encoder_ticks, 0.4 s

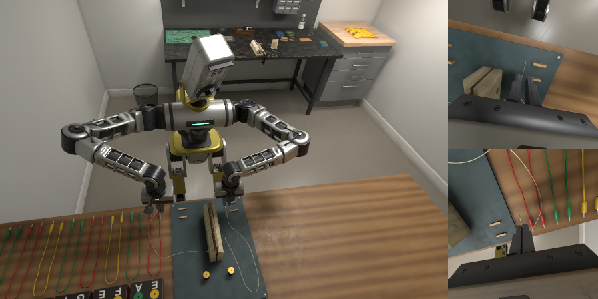R joints 117 49 -119 118 -78 76 69, 385 -194 930, 0 -1 -100, -10 -99 1, 1. L joints 98 31 -100 111 -86 81 -102, 384 75 905, 0 -2 -100, 3 100 -2, 10. Torso joints 365. Base. Camera 915 -106 1808, -67 19 -72, 20 98 7
3383,2600,698,3391,1162,2909,2838,1,3162,2396,912,3316,1072,2970,889,10,365,0,0,2048

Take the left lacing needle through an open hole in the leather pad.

3307,2456,712,3380,1118,2837,2920,0,3132,2381,895,3273,1047,2951,866,10,365,0,0,2048
